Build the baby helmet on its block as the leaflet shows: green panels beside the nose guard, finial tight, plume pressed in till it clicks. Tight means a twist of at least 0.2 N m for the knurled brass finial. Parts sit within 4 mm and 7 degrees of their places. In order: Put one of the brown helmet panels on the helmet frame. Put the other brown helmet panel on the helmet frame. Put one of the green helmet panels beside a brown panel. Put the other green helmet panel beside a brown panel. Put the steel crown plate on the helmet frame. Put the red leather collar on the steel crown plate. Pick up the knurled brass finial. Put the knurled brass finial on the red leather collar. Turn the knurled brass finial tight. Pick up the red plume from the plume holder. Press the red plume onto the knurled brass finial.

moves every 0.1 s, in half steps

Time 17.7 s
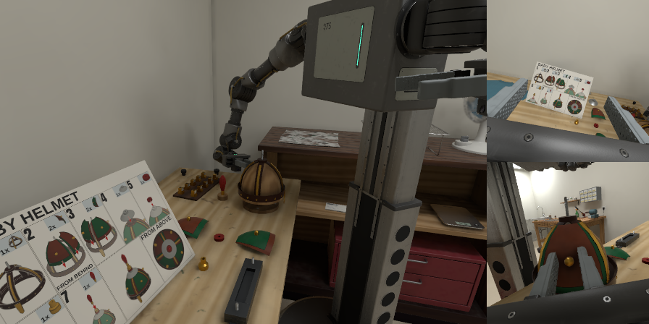C520 R510599517555491417416489446029e501532582 L555509348404514525526501597110e681482348

R484500526
R477498533
R481498530
R491498516
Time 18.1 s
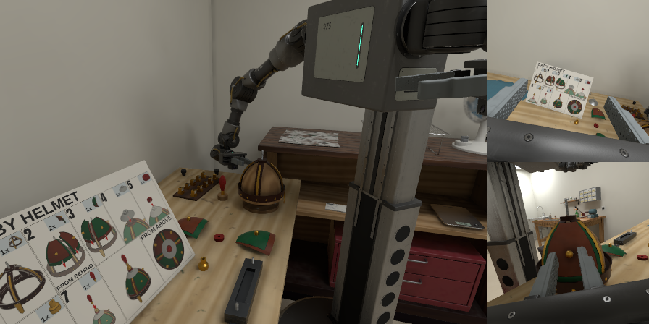C520 R506599523555491417416489446029e502532583 L555509348404514525526501597110e681482348

hold
R500500500
hold
R498500501499500502511
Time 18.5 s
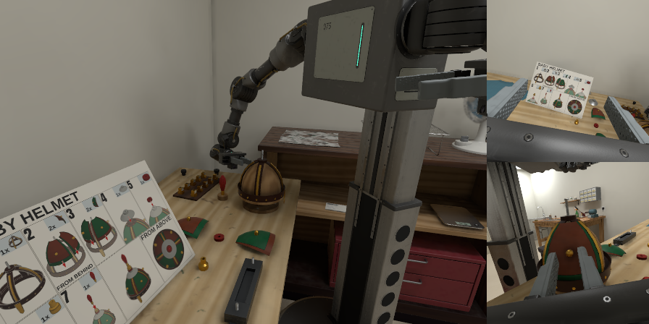C520 R506598524555491417416489446029e502533583 L555509348404514525526501597110e681482348

R491492508505502506500
R483486514510504507500
R475484513515506511500
R470486510518508516500
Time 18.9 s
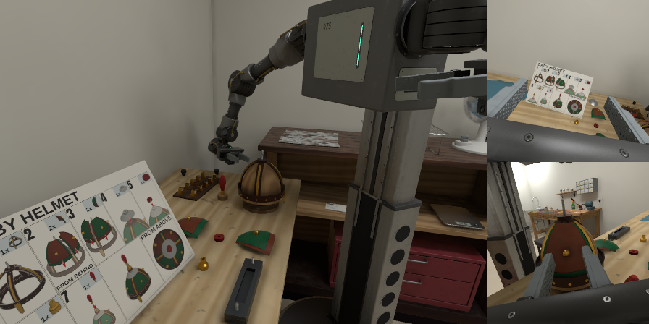C520 R502596526552501415415488448040e500526586 L555509348404514525526501597110e681482348

R466486502523512520500
R462488495527514521500
R458490487529516521500
R457492483527516523500
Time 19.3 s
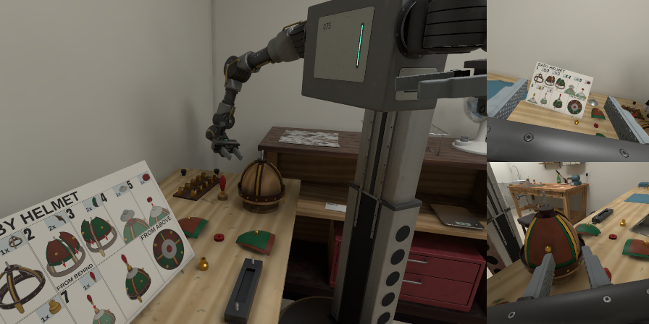C520 R495594525543521412413485453040e495511590 L555509348404514525526501597110e681482348

R455496478529516521500
R452498471529514521500e498448514
R450498464529514521500e507462517
R448500457530514519500e509476513
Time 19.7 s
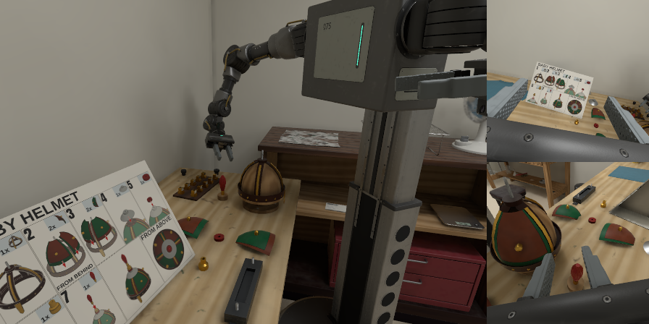C520 R484593518527547416411479460040e495501593 L555509348404514525526501597110e681482348

R444502450532516518500e498486501
R437504439533514516500e483494487
R435508426531512514500e459496462
R433512417530508511500
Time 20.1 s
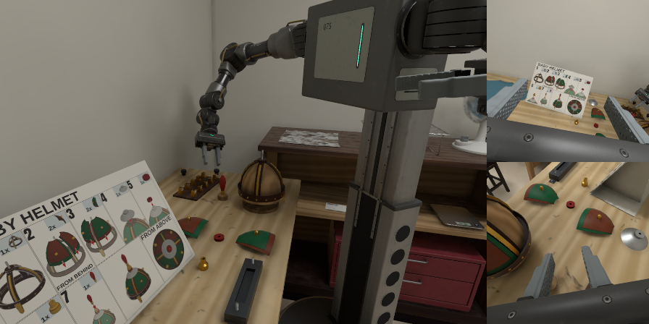C520 R472595505514566426410478463040e491499590 L555509348404514525526501597110e681482348

R438516410525504506500
R441518407523500501500
R450524410518494495500
R455526409515490492500
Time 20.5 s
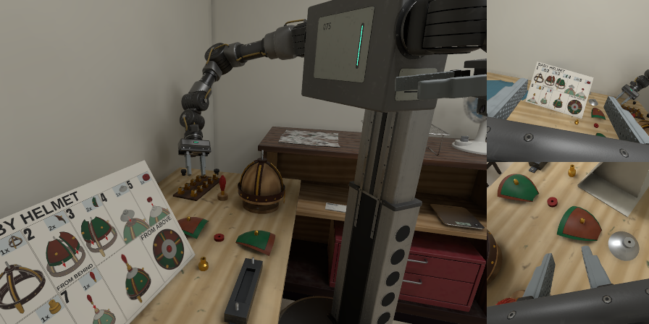C520 R460599486516576437410485459040e477501571 L555509348404514525526501597110e681482348

R464532412512486489500
R471534416508484488500
R480538427505484489500
R490538436505484489500
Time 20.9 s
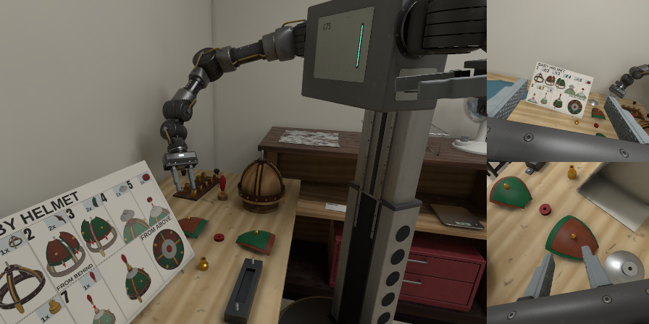C520 R455605471527578443414493450040e468506547 L555509348404514525526501597110e681482348

R497538447505484491500
R502538459504488495500
R507536471501492496500
R508530480499494496500
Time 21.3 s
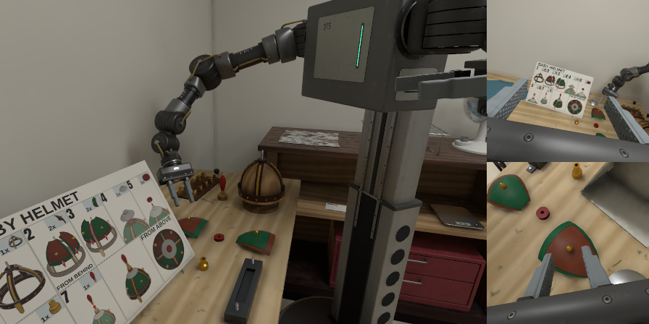C520 R456614461537577448419500441040e467513530 L555509348404514525526501597110e681482348

R505516489
hold
hold
hold
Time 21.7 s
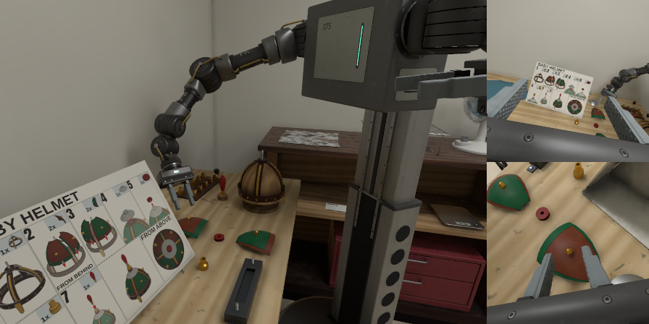C520 R456615461538577448419500441040e467515527 L555509348404514525526501597110e681482348

R506514494
R511530485500502500500
R514536481
R512528483
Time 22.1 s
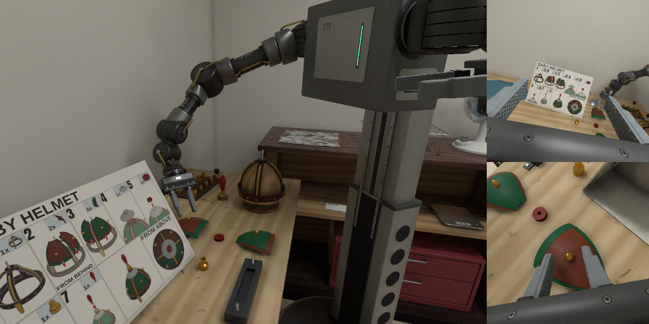C520 R458621458538576448419500441040e469519524 L555509348404514525526501597110e681482348

R508522488
R507516492
R503508497
hold
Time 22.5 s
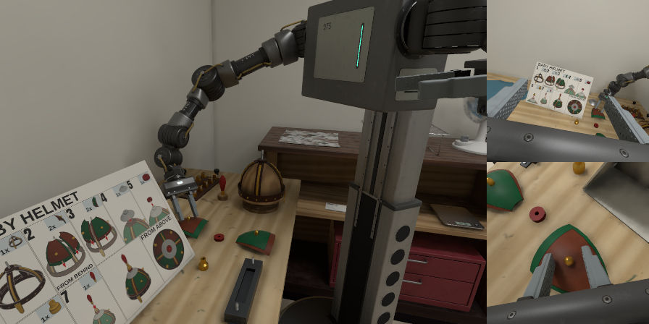C520 R459623456538577448419500441040e470522522 L555509348404514525526501597110e681482348

hold
R500500500499500502460
hold
hold
hold
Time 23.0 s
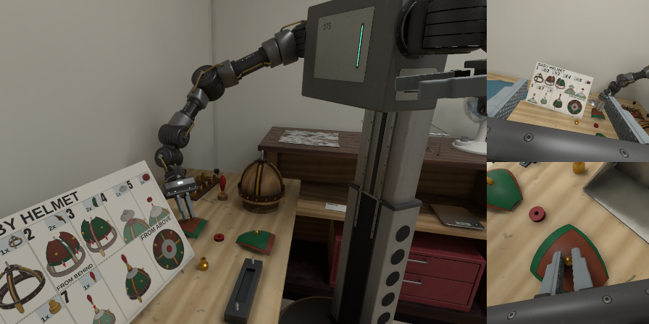C520 R459623456537577448419499441012e470522522 L555509348404514525526501597110e681482348

hold
hold
R500494500
R502486501
R500472500
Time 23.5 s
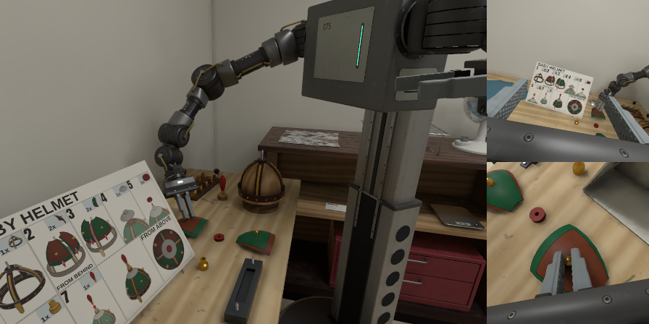C520 R459622456537577448419499441012e469521523 L555509348404514525526501597110e681482348

R500460500
R502452501
R501450502
R502460501501500498500
